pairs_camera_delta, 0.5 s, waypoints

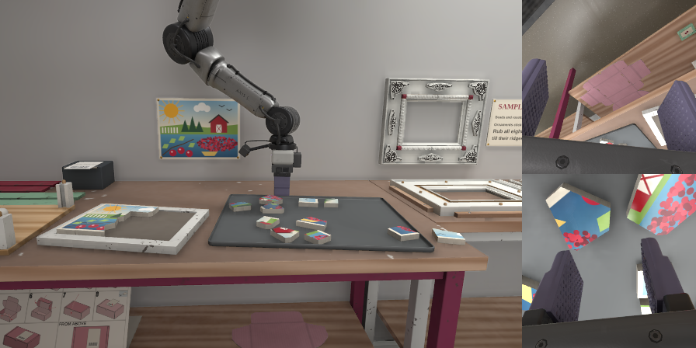R 54 36 915, -1 98 21, 5 -21 98, 51. L -257 -45 266, -1 98 21, -70 -16 70, 94. Base. Camera 292, 1 -98 -21

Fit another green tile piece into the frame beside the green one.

R: position x=+119 y=-2 z=+32 rotation rx=+0.4 ry=-2.2 rz=-0.4 | L: position x=+0 y=+0 z=+0 | base forward=+0 left=+0 turn_left=+0.0
